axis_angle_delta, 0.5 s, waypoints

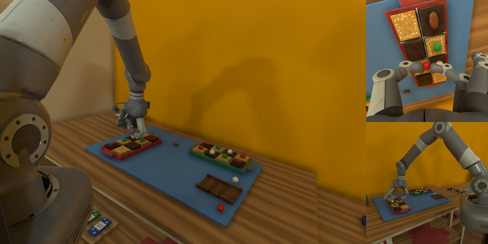R 649 -104 80, 11 7 -99, 81 57 13, 16, tips 0 -22 158, 30 110 168, 0 17 160, -30 111 168. Base. Camera -200 -232 437, 94 -10 -32, -8 -99 9

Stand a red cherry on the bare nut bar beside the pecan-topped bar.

position: -7.5 4.0 -1.6; rotation: 0.25 0.96 0.10 0.8; gripper: 0.1; thumb: 0.0 0.1 0.0; index: 0.0 0.1 0.0; middle: 0.0 -0.2 0.0; ring: 0.0 0.0 0.0
base: 0.0 0.0 0.0
